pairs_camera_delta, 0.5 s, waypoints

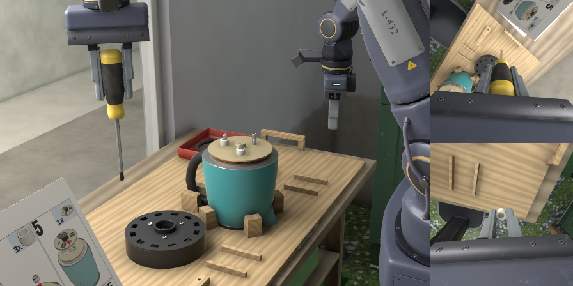R 272 -49 1477, 2 93 37, 15 -37 92, 17. L -145 -76 924, 3 93 37, -99 7 -9, 29. Base. Camera 652, -2 -93 -38

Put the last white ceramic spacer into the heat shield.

R: position x=-48 y=-59 z=-74 rotation rx=+0.0 ry=+0.1 rz=-0.2 grip=-6 | L: position x=+0 y=+0 z=+0 grip=-29 | base forward=+0 left=+0 turn_left=+0.0
